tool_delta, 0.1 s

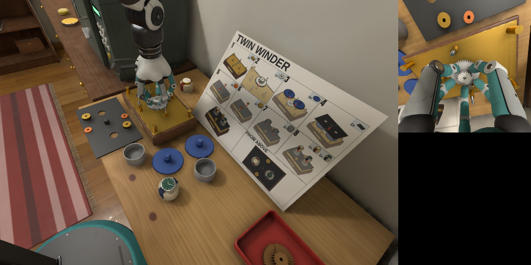R -116 427 516, 0 100 0, 61 0 79, 42, tips 0 -29 147, 28 -9 146, 17 24 147, -17 23 147, -27 -8 146. Camera 505, 4 76 65, 100 -5 0

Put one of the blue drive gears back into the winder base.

R499499476500500500499t500501500i500500500m499499500r501499500l500500500
